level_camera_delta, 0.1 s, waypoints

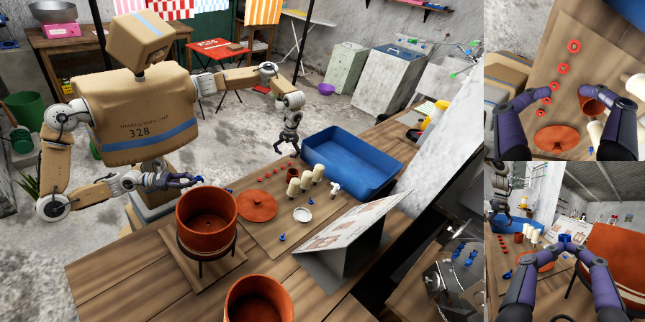R -119 688 673, 99 -13 -5, -8 -23 -97, 0, tips 0 -6 145, 0 8 146. L 290 809 1002, 4 100 -3, 92 -5 -39, 40, tips 0 30 130, 0 -27 130. Base. Camera 907, 6 65 76, 100 -9 0

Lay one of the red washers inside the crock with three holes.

R503495500524500499500t500525484i500462473 L551534542503486505499t500499500i500499500 B500500500
